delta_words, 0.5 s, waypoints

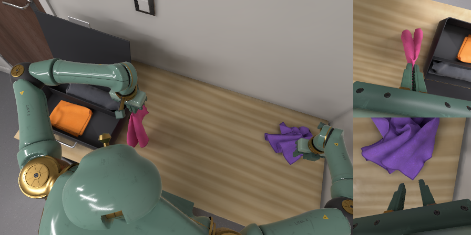R 533 951 265, 0 100 -1, 98 0 -20, 31. L -144 778 387, 2 100 0, -93 2 36, 3. Base. Camera 1838, 2 91 41, 100 -2 0

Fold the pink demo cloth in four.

R tipaway 0 L right 37 down 53 away 5 tipaway 1 tipleft 2 close 3 B500499500
